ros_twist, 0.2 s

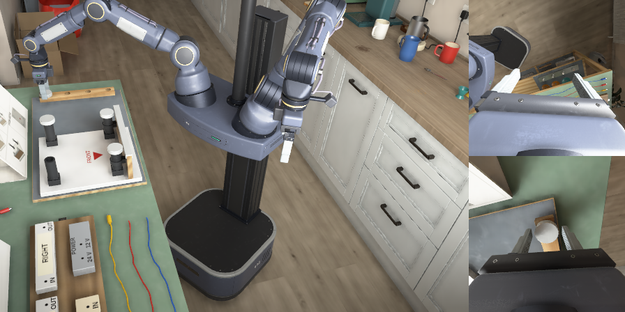R 377 -678 888, 0 0 -100, -65 -76 0, 62. L 355 415 1196, 0 0 -100, 87 50 0, 110. Base. Camera 1200 806 1879, -65 -42 -63, -60 79 9

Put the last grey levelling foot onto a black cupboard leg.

right_twist: {linear: {x: -0.002, y: 0.000, z: 0.000}, angular: {x: 0.00, y: 0.00, z: 0.00}}
right_gripper: {position: 0.036}
left_twist: {linear: {x: 0.000, y: 0.000, z: 0.000}, angular: {x: 0.00, y: 0.00, z: 0.00}}
left_gripper: {position: 0.110}
cmd_vel: {linear: {x: 0.000, y: 0.000}, angular: {z: 0.00}}
